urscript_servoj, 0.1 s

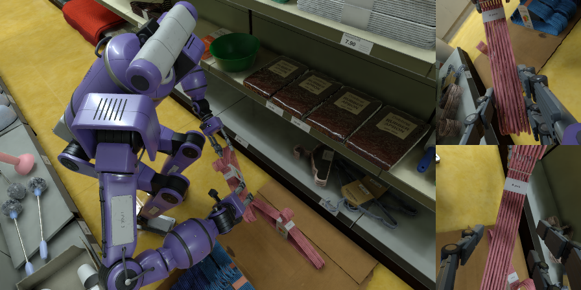R joints 43 62 -37 118 -97 39 -100, 428 -35 300, -1 78 -63, 77 41 49, 80. L joints -1 66 -30 111 -136 -24 -53, 312 231 252, 61 -60 -52, -79 -41 -47, 41. Torso joints 8. Camera 639 -651 1340, -25 62 -74, 96 26 -11
servoj([0.7430, 1.0769, -0.6425, 2.0578, -1.6989, 0.6739, -1.7509]) # right
rq_move(95) # right
servoj([-0.0234, 1.1525, -0.5247, 1.9345, -2.3784, -0.4196, -0.9318]) # left
rq_move(173) # left
set_torso([0.008])

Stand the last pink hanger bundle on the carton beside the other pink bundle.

servoj([0.7039, 1.1560, -0.5870, 2.0982, -1.6059, 0.6714, -1.7970]) # right
servoj([0.0972, 1.1172, -0.6155, 1.8642, -2.3637, -0.3826, -0.8516]) # left
rq_move(200) # left
